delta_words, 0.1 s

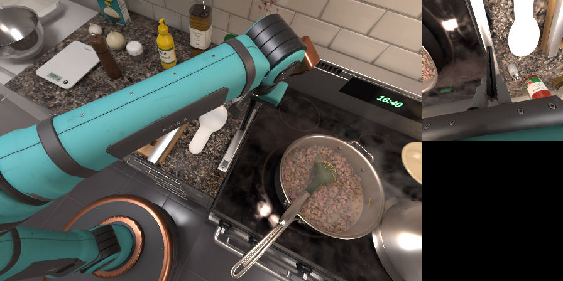R 140 427 322, 14 95 26, -89 0 46, 15. Camera 1512, 5 90 43, 100 -5 0

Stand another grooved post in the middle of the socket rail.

R down 6 close 15
